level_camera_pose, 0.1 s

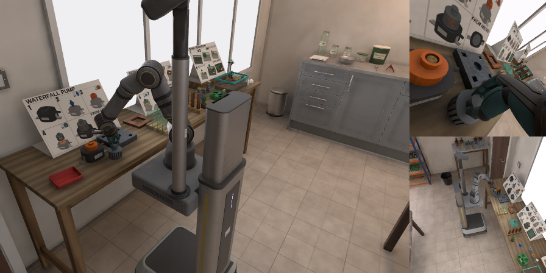R -405 712 1115, 0 100 0, 4 0 100, 20, tips 12 21 105, 19 54 106, 3 54 105. Base. Camera 770, 3 49 87, 100 -6 0
R399678529500600500504500600020t500500500i500500500m500500500 B500500500

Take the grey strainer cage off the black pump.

R399677529500600500507500600025t500497500i500505500m500504500
